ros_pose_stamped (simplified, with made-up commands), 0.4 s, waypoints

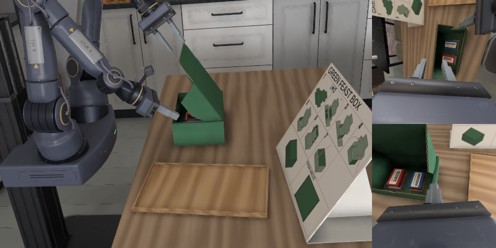R 435 -142 112, 77 17 -62, 22 -98 1, 0. L 441 -12 297, 54 -16 -82, -84 -1 -55, 39. Base. Camera 616 -1375 699, -11 89 -45, 99 8 -8
right_pose: {position: {x: 0.4345, y: -0.1418, z: 0.1118}, orientation: {x: -0.893, y: -0.100, z: -0.436, w: 0.046}}
right_gripper: {position: 0.0000}
left_pose: {position: {x: 0.4415, y: -0.0118, z: 0.2973}, orientation: {x: -0.664, y: 0.687, z: -0.259, w: 0.144}}
left_gripper: {position: 0.0388}
base: {forward: 0.0000, left: 0.0000, turn_left: 0.000}

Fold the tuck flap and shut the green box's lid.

right_pose: {position: {x: 0.4347, y: -0.1415, z: 0.1098}, orientation: {x: -0.893, y: -0.100, z: -0.436, w: 0.046}}
right_gripper: {position: 0.0005}
left_pose: {position: {x: 0.4452, y: -0.0127, z: 0.2917}, orientation: {x: -0.666, y: 0.684, z: -0.261, w: 0.142}}
base: {forward: -0.0002, left: 0.0002, turn_left: 0.000}
